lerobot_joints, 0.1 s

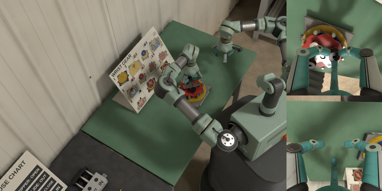R joints 104 40 -94 100 -116 112 122, 500 -200 125, 0 0 -100, 14 99 0, 56, tips 0 -35 137, 31 18 137, -31 18 137. L joints 107 14 -106 88 -102 93 22, 519 28 90, 1 -1 -100, 94 -34 2, 22, tips 0 19 131, 18 -8 131, -15 -9 132. Torso joints 304. Base. Camera -390 770 1676, 51 -24 -82, -56 -82 -11
{"right_j1.pos": 103.6, "right_j2.pos": 39.8, "right_j3.pos": -94.4, "right_j4.pos": 100.4, "right_j5.pos": -115.8, "right_j6.pos": 112.4, "right_j7.pos": 121.5, "right_grip.pos": 39, "right_thumb_x.pos": 0.0, "right_thumb_y.pos": -35.5, "right_thumb_z.pos": 137.4, "right_index_x.pos": 31.4, "right_index_y.pos": 18.1, "right_index_z.pos": 136.9, "right_middle_x.pos": -30.8, "right_middle_y.pos": 17.8, "right_middle_z.pos": 137.3, "left_j1.pos": 106.8, "left_j2.pos": 14.1, "left_j3.pos": -106.4, "left_j4.pos": 88.0, "left_j5.pos": -101.8, "left_j6.pos": 93.3, "left_j7.pos": 22.2, "left_grip.pos": 15, "left_thumb_x.pos": 0.0, "left_thumb_y.pos": 19.5, "left_thumb_z.pos": 131.2, "left_index_x.pos": 18.0, "left_index_y.pos": -7.9, "left_index_z.pos": 131.3, "left_middle_x.pos": -15.4, "left_middle_y.pos": -8.6, "left_middle_z.pos": 131.8, "t1.pos": 303.9, "forward.pos": 0.0, "left.pos": 0.0, "turn_left.pos": 0.0}

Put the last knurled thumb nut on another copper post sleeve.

{"right_j1.pos": 103.6, "right_j2.pos": 39.9, "right_j3.pos": -94.4, "right_j4.pos": 100.5, "right_j5.pos": -115.8, "right_j6.pos": 112.4, "right_j7.pos": 121.5, "right_grip.pos": 39, "right_thumb_x.pos": 0.0, "right_thumb_y.pos": -35.5, "right_thumb_z.pos": 137.3, "right_index_x.pos": 31.5, "right_index_y.pos": 18.2, "right_index_z.pos": 136.8, "right_middle_x.pos": -30.9, "right_middle_y.pos": 17.9, "right_middle_z.pos": 137.4, "left_j1.pos": 107.4, "left_j2.pos": 14.1, "left_j3.pos": -107.7, "left_j4.pos": 87.9, "left_j5.pos": -99.5, "left_j6.pos": 91.2, "left_j7.pos": -12.9, "left_grip.pos": 5, "left_thumb_x.pos": 0.0, "left_thumb_y.pos": 5.4, "left_thumb_z.pos": 122.3, "left_index_x.pos": -1.1, "left_index_y.pos": 3.0, "left_index_z.pos": 117.6, "left_middle_x.pos": 0.3, "left_middle_y.pos": 1.4, "left_middle_z.pos": 119.7, "t1.pos": 303.8, "forward.pos": 0.1, "left.pos": -0.2, "turn_left.pos": 0.0}
